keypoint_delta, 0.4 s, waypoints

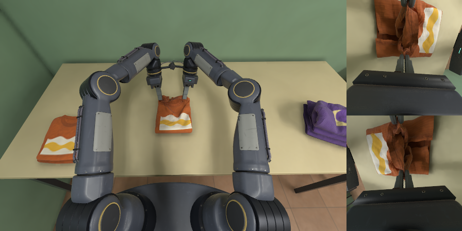R 59 589 542, -14 93 -35, -1 36 93, 4. L -68 591 537, 15 92 -35, 1 -36 -93, 3. Base. Head 0 54. Camera 679, 0 81 58, 100 0 0

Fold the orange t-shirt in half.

R500536517499500502500497494 L501536517499497492499501500 E500499
